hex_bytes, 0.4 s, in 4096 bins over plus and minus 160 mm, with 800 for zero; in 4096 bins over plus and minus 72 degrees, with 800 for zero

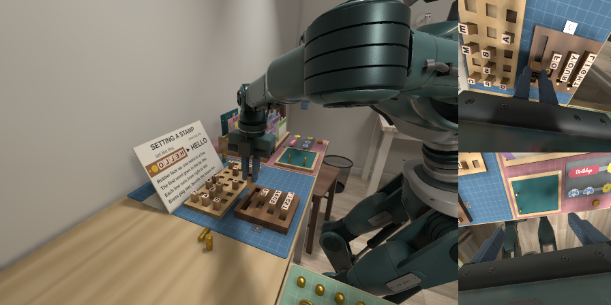R 273 156 791, 0 100 0, 38 0 92, 110. L 54 297 516, 0 100 1, 88 1 -47, 15. Base. Camera 387, 0 40 91, 100 1 0

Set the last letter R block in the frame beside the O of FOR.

8008008008008008000007609B995B800800800FFF800800800
